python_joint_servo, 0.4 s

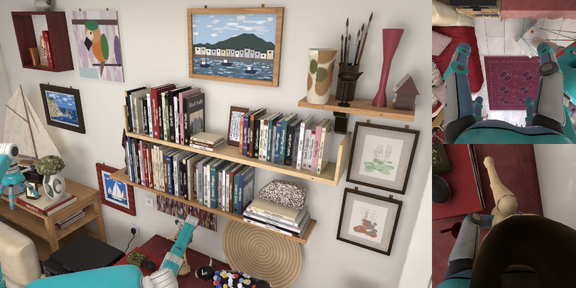R joints 56 15 48 52 -2 -89 71, 645 -430 222, 40 21 -89, -12 -95 -28, 20, tips 0 -15 120, 14 0 122, 0 19 122, -19 0 120. L joints 148 45 -136 42 -29 115 -77, 457 282 735, 0 0 -100, 0 -100 0, 126, tips 0 73 123, 73 0 123, 0 -73 123, -73 0 123. Torso joints 478. Camera -906 -246 1450, 90 -23 -36, -24 -97 0
right.servo_j([0.984, 0.260, 0.835, 0.908, -0.026, -1.560, 1.246])
right.gripper.move(0.020)
right.move_thumb(0.000, -0.015, 0.120)
right.move_index(0.014, 0.000, 0.122)
right.move_middle(0.000, 0.019, 0.122)
right.move_ring(-0.019, 0.000, 0.120)
left.servo_j([2.577, 0.783, -2.377, 0.733, -0.509, 2.009, -1.343])
left.gripper.move(0.126)
left.move_thumb(0.000, 0.073, 0.123)
left.move_index(0.073, 0.000, 0.123)
left.move_middle(0.000, -0.073, 0.123)
left.move_ring(-0.073, 0.000, 0.123)
torso.move(0.478)

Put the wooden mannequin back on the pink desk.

right.servo_j([0.974, 0.264, 0.838, 0.882, -0.021, -1.530, 1.238])
right.gripper.move(0.005)
right.move_thumb(0.000, 0.010, 0.101)
right.move_index(-0.022, 0.000, 0.085)
right.move_middle(0.000, -0.023, 0.085)
right.move_ring(0.021, 0.000, 0.086)
left.servo_j([2.577, 0.784, -2.377, 0.735, -0.509, 2.008, -1.342])
